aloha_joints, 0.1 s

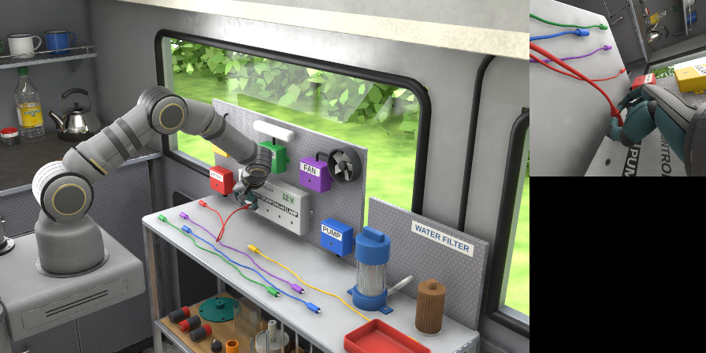R joints 7 52 7 79 -130 -46 41, 590 90 57, 35 2 -94, -6 100 0, 3, tips 15 27 90, 16 49 92, 5 38 53. Torso joints 579. Base. Camera -295 -1134 747, 57 74 -37, 79 -61 -1
[0.126, 0.907, 0.123, 1.383, -2.270, -0.811, 0.723, 0.04, 0.015, 0.027, 0.090, 0.016, 0.049, 0.092, 0.005, 0.038, 0.053, 0.579, 0.000, 0.000, 0.000]

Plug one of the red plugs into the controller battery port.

[0.121, 0.925, 0.118, 1.354, -2.274, -0.817, 0.731, 0.00, 0.016, 0.034, 0.088, 0.017, 0.041, 0.088, 0.005, 0.038, 0.053, 0.579, 0.000, 0.000, 0.000]
